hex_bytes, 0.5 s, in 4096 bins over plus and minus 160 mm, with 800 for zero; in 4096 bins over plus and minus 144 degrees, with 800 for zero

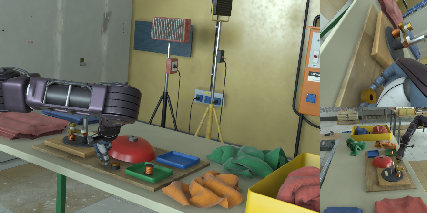R -151 477 1357, 22 96 16, -56 -1 83, 10, tips 14 24 104, 13 55 105, 6 38 53, -8 36 47, -18 35 43. Base. Camera 505, 2 20 98, 100 -7 0

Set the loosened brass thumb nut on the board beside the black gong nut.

801809812800800800FFF7FF7CF80C7F782680C800800800800800800800800800800800800
